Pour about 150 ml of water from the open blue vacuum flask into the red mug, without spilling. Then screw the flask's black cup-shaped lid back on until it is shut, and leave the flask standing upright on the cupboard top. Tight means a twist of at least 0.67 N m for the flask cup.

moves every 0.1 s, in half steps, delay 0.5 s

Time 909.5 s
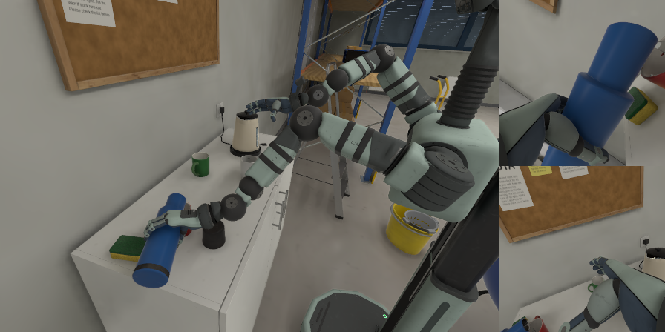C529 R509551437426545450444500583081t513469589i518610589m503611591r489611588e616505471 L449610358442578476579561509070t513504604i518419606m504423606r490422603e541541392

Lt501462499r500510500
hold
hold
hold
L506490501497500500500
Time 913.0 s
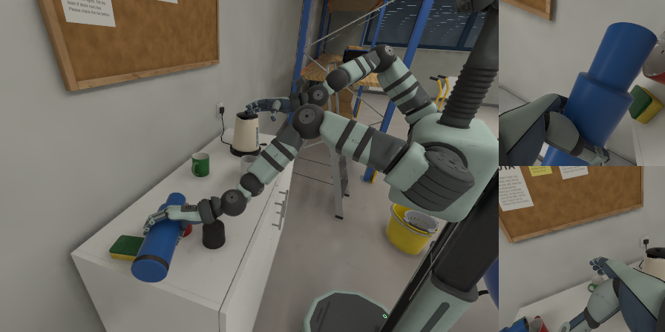C529 R509551437426545450444500583081t513469589i518610589m503611591r489611588e616505471 L449607358442575469579562503070t513504605i518419606m504423606r490423603e543540394

hold
L506496501503500500500
L506498501508500501500
L506504498517500500500
L505506497527500500500
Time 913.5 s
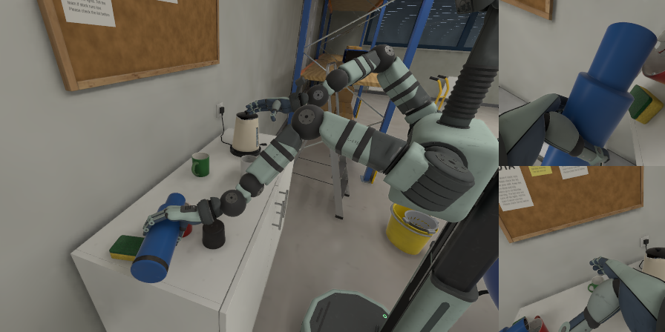C529 R509551437426545450444500583081t513469589i518610589m503611591r489611588e616505471 L449607358442575469579562503070t513504605i518419606m504423606r490423603e543540394

L505498497530500501500
L507486500532500500500
L518470512533504498500
L530458528532508497500
L540450543531510492500e526438499
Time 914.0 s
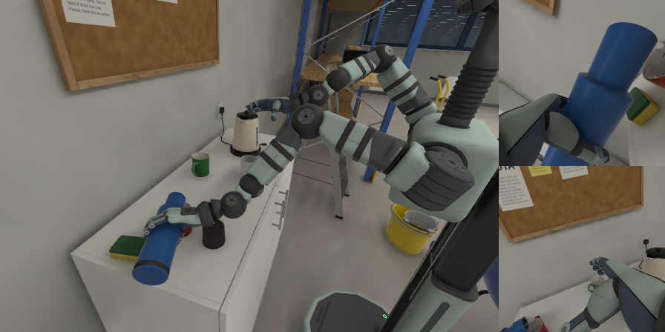C529 R509551437426545450444500583081t513469589i518610589m503611591r489611588e616505471 L449609358442578476579561509070t513504605i518419606m504423606r490423603e542540393

L545446554531512492500
L548444557531512492500
L548444557532514490500
L547444555530514491500
L547446555530514491500
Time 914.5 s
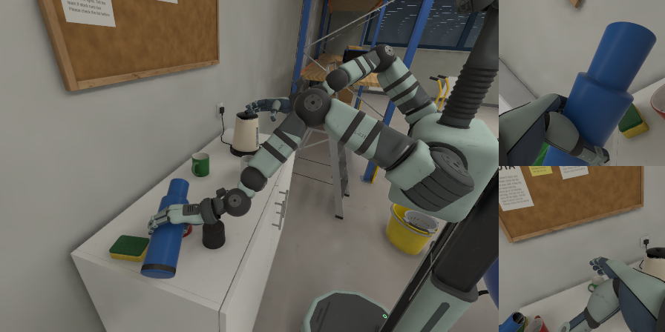C529 R509551437426545450444500583081t513469589i518610589m503611591r489611588e616505471 L453604362444583504581554524070t513504605i518419606m504423606r490423603e542529387

L548450557530514491500
L548452557531514492500
L548468557533514491500
L547486555532514490500e502488482
L547504555530514491500
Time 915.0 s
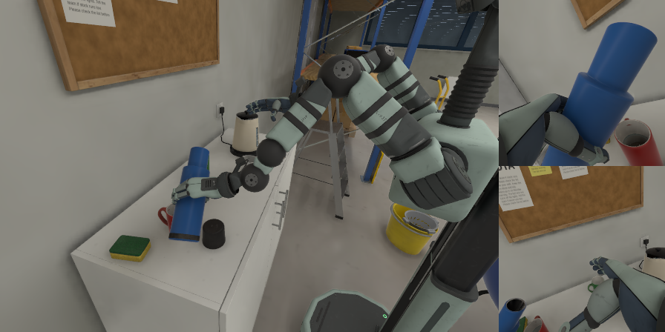C529 R509551437426545450444500583081t513469589i518610589m503611591r489611588e616505471 L466590378453581535588539528070t512504604i518418606m503423606r490422603e552511385

L548514557531514492500
L548518557532512490500
L547518555532512490500i500517502m500517498
L549518556531514492500
L548518554531514492500
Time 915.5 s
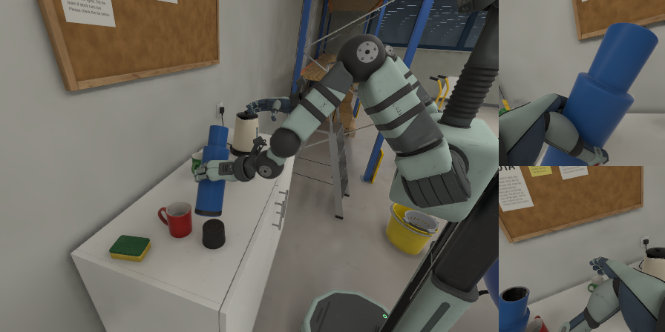C529 R509551437426545450444500583081t513469589i518610589m503611591r489611588e615505471 L479582395466569564594523526070t512503604i518418606m503423606r490422603e558501378

L545520554531512492500
L542524549529512492500t502463499r500510500
L533534536520510493500
L521544522512506496500
L513552511507502500500
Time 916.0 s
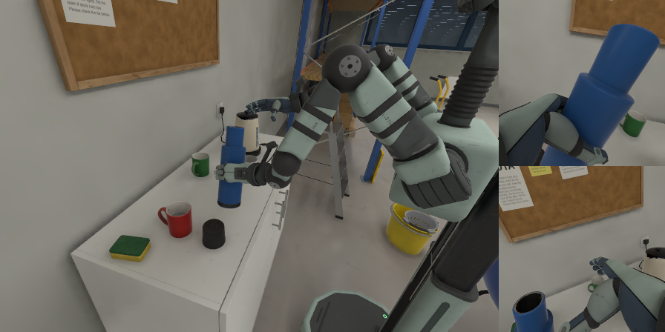C529 R509551437426545450444500583081t513469589i518610589m503611591r489611588e615505471 L492588411481548586598507518070t511503604i518418606m503423607r490422603e550506373

L507552500503500500500t503463499
L506540498e485550510
L506522498
L507508500
hold
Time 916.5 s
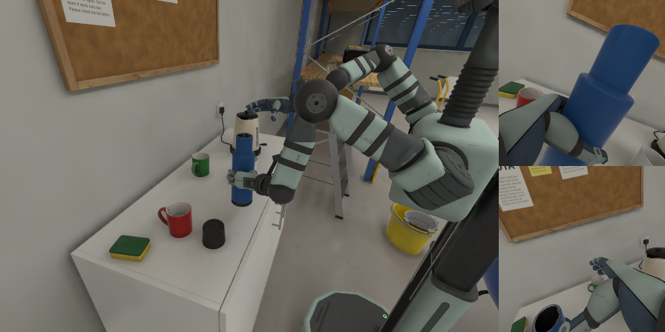C529 R509551437426545450444500583081t513469589i518610589m503611591r489611588e615505471 L499598422490531595599499510070t511503604i517418606m503423607r489422603e538522371

L504496499t504463499
hold
hold
hold
hold
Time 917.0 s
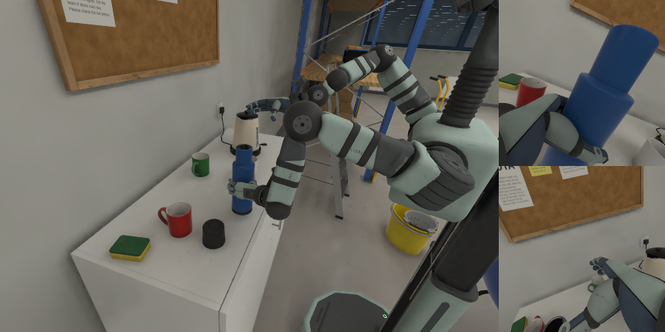C529 R509551437426545450444500583081t513469589i518610589m503611591r489611588e616505471 L500606422490530595599499510070t511503604i517418606m503423607r489422603e534533373

hold
L504498499
L504502499501500502500e492512481
L506508498504500502500e487524478
L504512495504500502500e488534479
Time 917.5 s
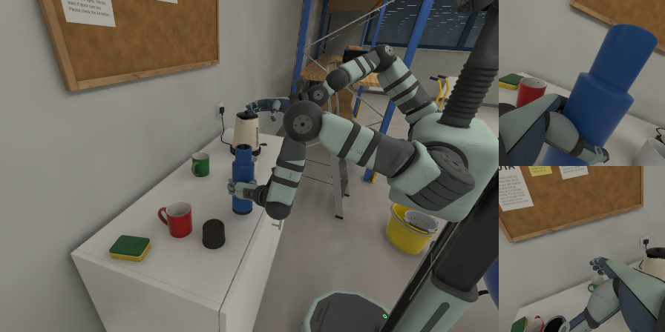C529 R509551437426545450444500583081t513469589i518610589m503611591r489611588e616505471 L500606422490530595599499510070t513503605i517418606m503423607r489422603e534533373

L505512497504502502500e489532481
L503510498e492524481
L504508499501500502500e493516483
L506504501e496514488
L504500499e497506490
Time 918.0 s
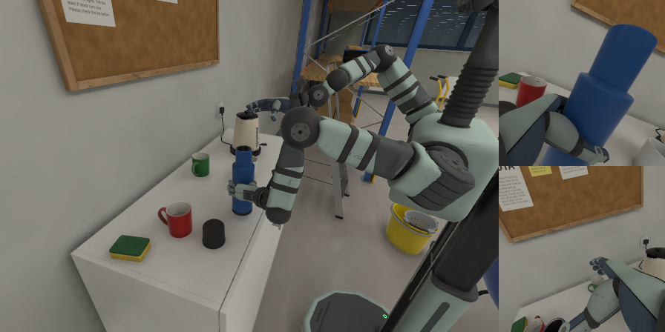C529 R509551437426545450444500583081t513469589i518610589m503611591r489611588e615505471 L500608422490529595599500510070t513503605i517418606m503423607r489422603e532536370

L504500499e497502485
Lt501462499i500516502r501511500
hold
hold
hold
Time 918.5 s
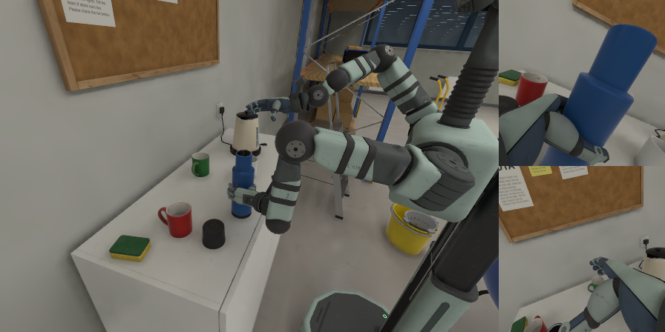C529 R509551437426545450444500583081t513469589i518610589m503611591r489611588e616505471 L500611422490527596600501510070t513503605i517418606m503423607r489422603e529542365

hold
L504498499t501472501i500512502m500512499r501508500
Lt500491502i500504501m500504500r500503500
Lt500501500i500499500m500499500r500499500e498502487
hold
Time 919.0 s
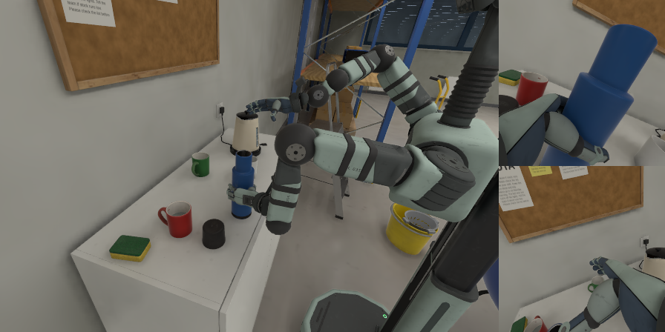C529 R509551437426545450444500583081t513469589i518610589m503611591r489611588e616505471 L500612422490527596600501510070t513503605i517418606m503423607r489422603e529543363

Lm500499500r500499500
Lt500498501i500502501m500499500r500499500
Lt500499501i500501500m500497500r500497500
Lt501502500i500496498m500491500r500493500
L503498500t501504498i501488494m501486497r501487498
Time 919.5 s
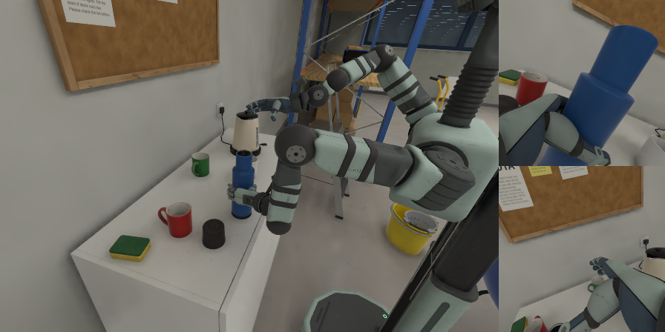C529 R509551437426545450444500583081t513469589i518610589m503611591r489611588e615505471 L500612422491527596600501510077t513507604i517415605m503422607r489421603e529543362

Lt501507496i501485490m501485495r501485495
Lt499510494i501483488m501488494r501488495
Lt500506496i500493494r500493496
Lt500502499i500499500
Li500504504
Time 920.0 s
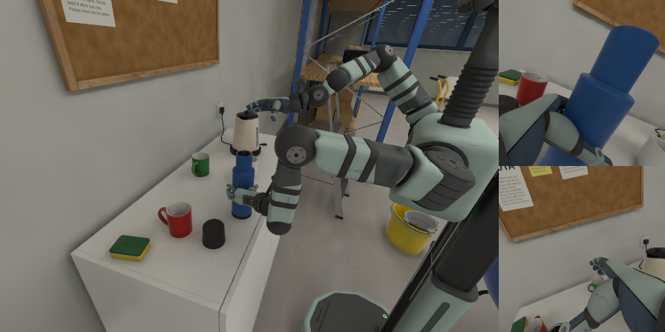C529 R509551437426545450444500583081t513469589i518610589m503611591r489611588e615505471 L500612422491527596600501510081t512513602i517412604m503416607r489416603e529543361

Li500505503
Lt500499500i500504502
hold
hold
hold
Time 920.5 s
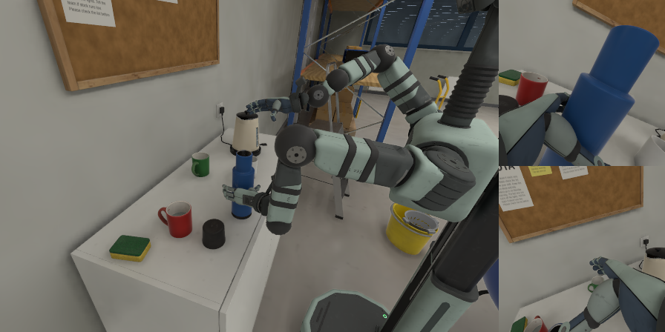C529 R509551437426545450444500583081t513469589i518610589m503611591r489611588e615505471 L500611422491527596600501510081t513520598i518397596m504401601r490402597e529543361

hold
hold
hold
hold
hold
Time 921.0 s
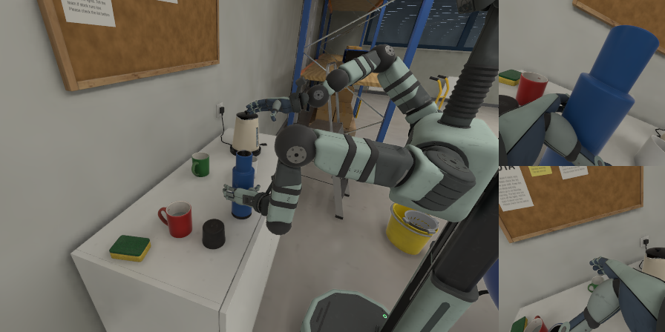C529 R509551437426545450444500583081t513469589i518610589m503611591r489611588e615505471 L500612422491527596600501510081t513519598i518402599m504401600r489401597e529543361

L504498499
L504498495
L505496489e498504480
L506496481e495506459
L506494471e497508451
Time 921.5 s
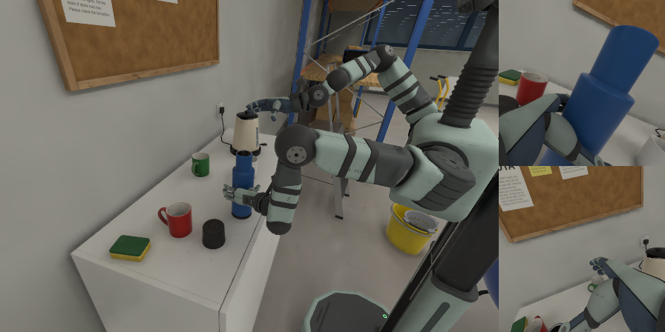C529 R509551437426545450444500583081t513469589i518610589m503611591r489611588e615505471 L500612422491527596600501510081t513519598i518402599m504401600r489401597e529543361

L507492458e498502442
L507490451e502502430
L509486444e508500418
L510480441e515494411
L507480444496502501500e521482416
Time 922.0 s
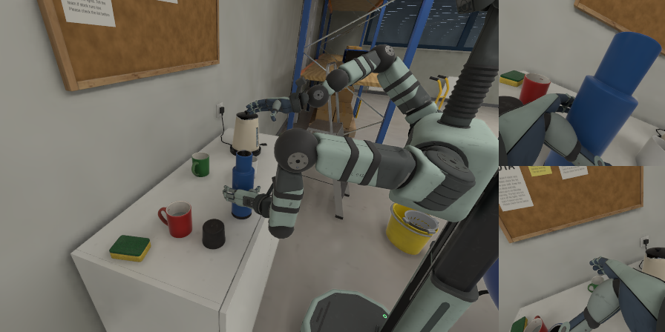C529 R509551437426545450444500583081t513469589i518610589m503611591r489611588e615505471 L500611419490527596600501510081t513519598i518402599m504401600r489401597e528544356

L503482449491506504500
R507506503 L497484461485510506500
R508514504498498501500 L490488473479514508500
R509528506498498504500 L487490485474516509500
R515542507496496505500 L484494492471516511500
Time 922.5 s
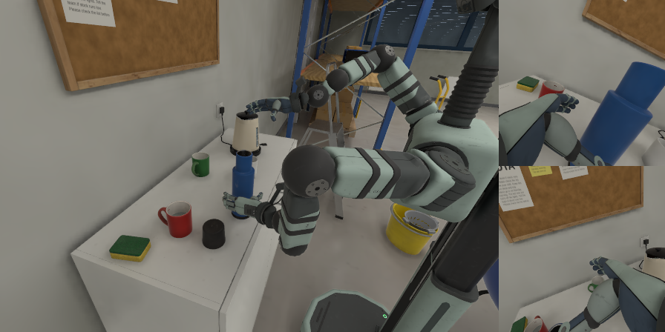C529 R509551437426545450444500583081t513469589i518610589m503611591r489611588e616505471 L501608404491527596600501510081t513519598i518402599m504401600r489401597e530543335

R521560505495496506500 L483496493469518512500
R523576505493494507500 L483494493468518510500
R525586507493494510500 L483494493470518509500
R527592508491494511500 L484496494471518511500
R526594506493492510500 L484496494469518512500
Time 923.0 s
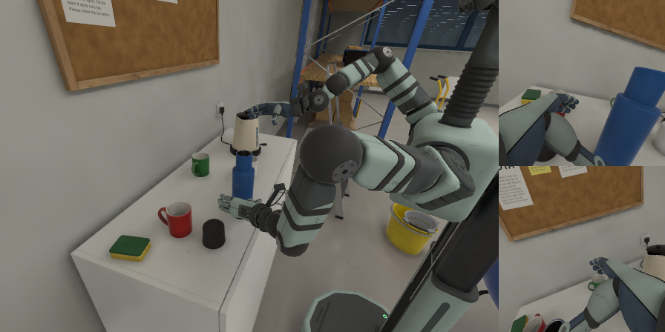C529 R511556437426544449443500582081t513469589i518610589m503611591r489611588e615507472 L499605395499544590600508497081t513519598i518402599m504401600r489401597e534532329

R522592504493494510500 L483496493469518512500
R513582498491494509500 L484496494471518511500
R503574490495496506500 L485496493470518509500
R492564481496496505500 L485496493468518510500
R485552479 L484498494469518512500
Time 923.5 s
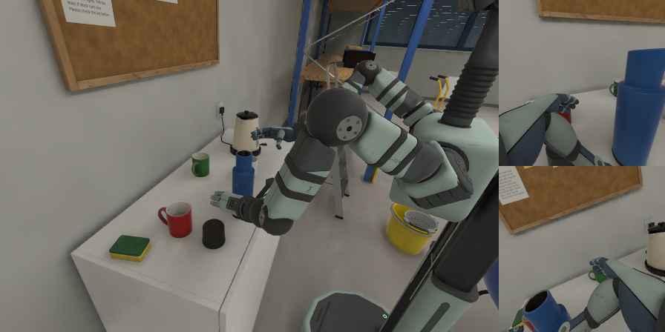C529 R517578439426534442439500579081t513469589i518610589m503611591r489611588e612518481 L493606392507568573596515477081t513519598i518402599m504401600r489401597e537520338

R482538481 L485502496471518511500
R483526483498500501500 L487506495471518511500
R489514488 L487510495469518512500
R495506493 L487512495468518510500
R500502497 L488516496470518509500
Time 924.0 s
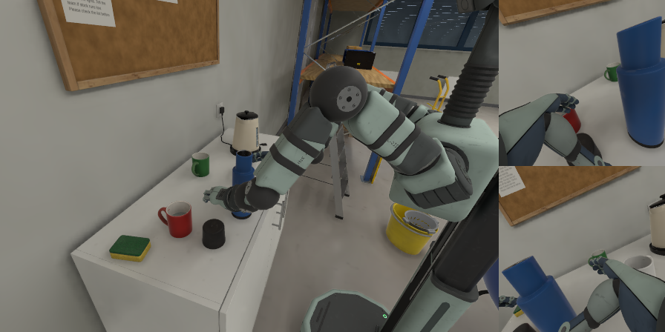C529 R517600436427527438435500576081t513469589i518610589m503611591r489611588e602535480 L488606389510587548589514456081t513519598i518402599m504401600r489401597e540513348

R502500499 L488518496473516510500
L489518495477514509500
L492514496481512508500
L496508498489508505500
L499504498492504503500
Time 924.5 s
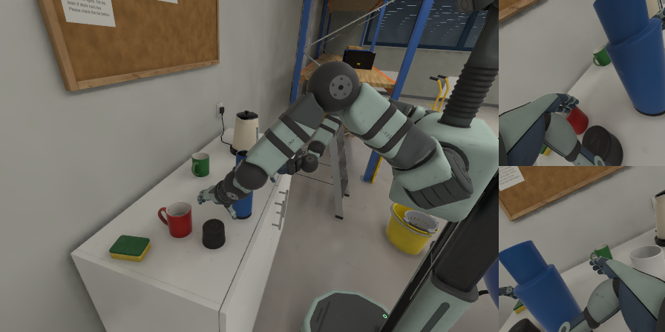C529 R513605433427526437435500576081t513469589i518610589m503611591r489611588e598542476 L483609387506598519578507438081t513519598i518402599m504401600r489401597e541512360

hold
hold
hold
hold
hold
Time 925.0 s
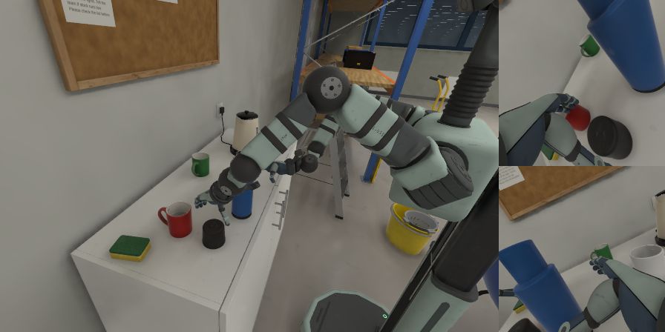C529 R513606433427526437435500576081t513469589i518610589m503611591r489611588e598543476 L480613385500600501570501429081t513519598i518402599m504401600r489401597e540515367

R501498502
hold
hold
hold
R499500496t500503503i500496503m500495503r500496503 L503502500t500498501i500502501m500504502r500503502
